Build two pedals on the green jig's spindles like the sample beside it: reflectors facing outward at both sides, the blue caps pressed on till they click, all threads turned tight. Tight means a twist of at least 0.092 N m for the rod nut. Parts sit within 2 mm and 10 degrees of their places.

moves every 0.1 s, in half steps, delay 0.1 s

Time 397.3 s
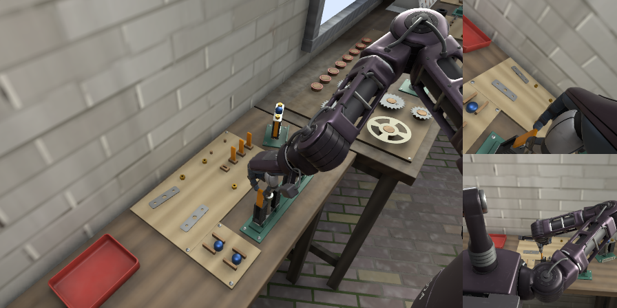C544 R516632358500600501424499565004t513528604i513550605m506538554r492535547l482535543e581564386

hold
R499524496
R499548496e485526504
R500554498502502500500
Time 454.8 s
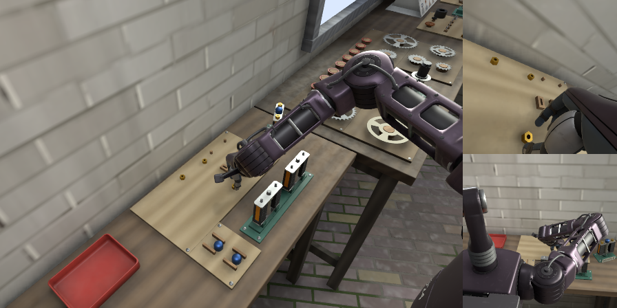C544 R503659388500600500472500596015t513520605i513558606m505536563r492534556l482533550e566582384

R501502498
R501506498500498500500e498496499
R501514498
R500520498
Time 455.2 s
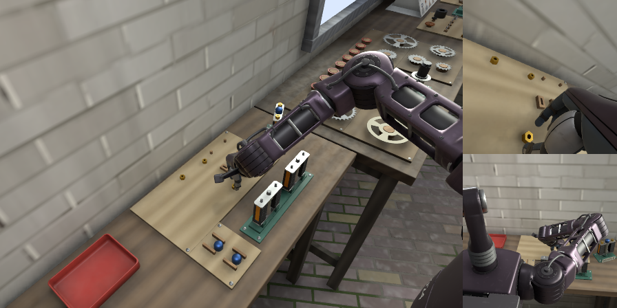C544 R503660388500600500472500596015t513520605i513558606m505536563r492534556l482533550e566582384

R501522498
R501512498
hold
hold
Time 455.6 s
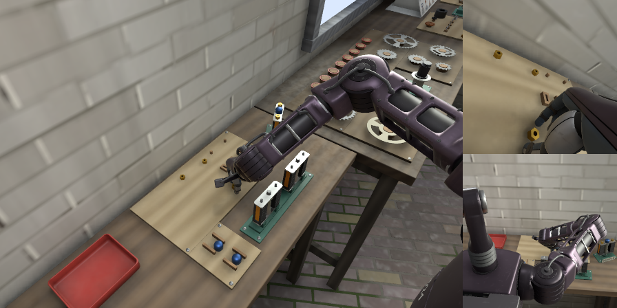C544 R503664388500600500471500596015t513520605i513558606m505536563r492534556l482533550e565584383

Rt500507500i500494500
hold
Rt500507500i500493500
Rt500506500i501493500
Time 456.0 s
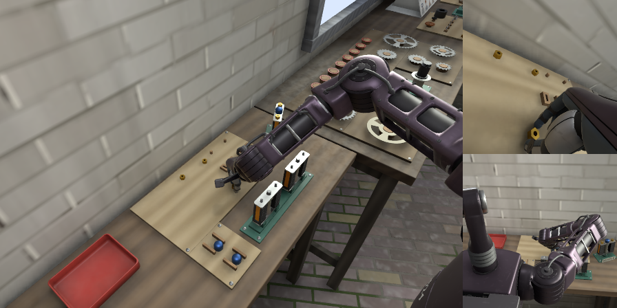C544 R503664388500600500471500596007t513526605i513554606m505536563r492534556l482533550e565584383

Rt500506500i501493500
Ri501493499
Rt501505498i501493497m500500499r500500499
Rt501510496i501489496m500500497r500500497l500500498
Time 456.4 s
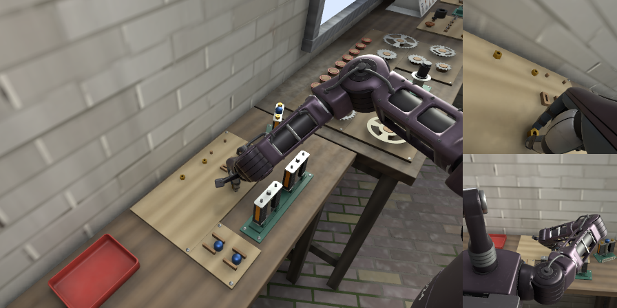C544 R503664388500600500471500596003t513528606i513550607m505536563r492534556l482533550e565584383

Rt501511496l501500498
Rt501512496i502489497m500500497
Rt501511497m500500497r500500498l501500498
Rr500500498
